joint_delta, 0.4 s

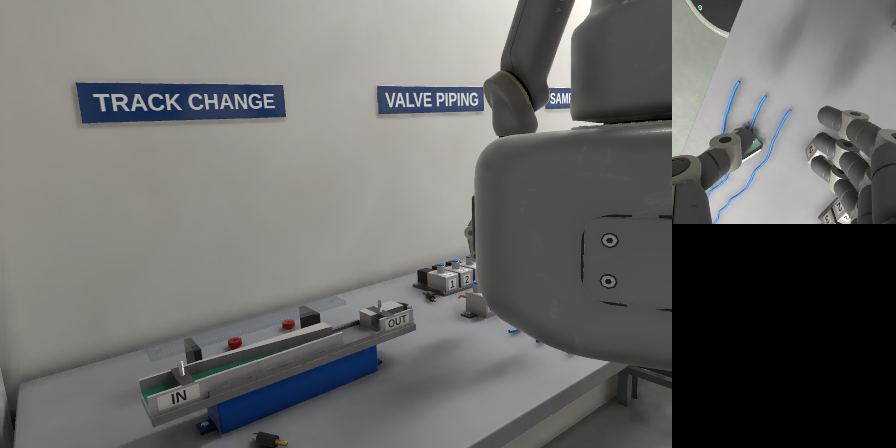R joints 86 40 21 112 -35 38 -58, 247 -465 147, 0 0 -100, 100 2 0, 65, tips 0 -45 175, 30 43 178, 0 43 178, -30 43 178. Torso joints 899. Base. Camera 111 346 361, 51 -84 -17, -86 -51 -7

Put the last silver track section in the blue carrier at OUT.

R503552417415586506679501t500500500i500500500m500500500r500500500 B500500500
